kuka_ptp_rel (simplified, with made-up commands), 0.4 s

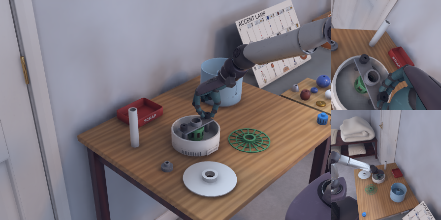R joints 17 16 10 104 33 35 -61, 547 12 97, -1 -1 -100, 87 50 -1, 15, tips 16 30 124, 24 59 125, 7 62 125, -10 43 56, -22 42 50. Torso joints 487. Base. Camera -273 967 867, 63 -59 -52, -69 -72 -2

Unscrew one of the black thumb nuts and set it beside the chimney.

PTP_REL {A1 4.22, A2 13.26, A3 6.59, A4 -18.14, A5 -8.19, A6 29.74, A7 -29.38}
GRIP(0.3)
